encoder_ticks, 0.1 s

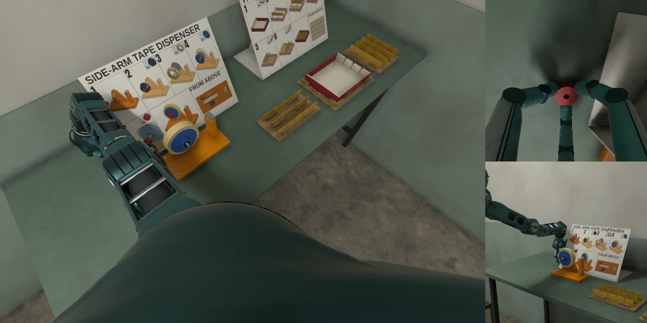R joints -31 55 34 30 -72 110, 569 337 19, 7 -10 -99, 8 -99 11, 28, tips 0 -22 152, 20 11 152, -20 12 152. Torso joints 629. Base. Camera 94 -12 706, 47 -9 -88, -18 -98 0
1693,2673,2432,2392,1228,3297,28,0,-22,152,20,11,152,-20,12,152,629,0,0,2048

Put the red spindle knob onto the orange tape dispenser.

1693,2672,2433,2392,1227,3297,11,0,0,140,-8,-5,134,7,-4,134,629,0,0,2048
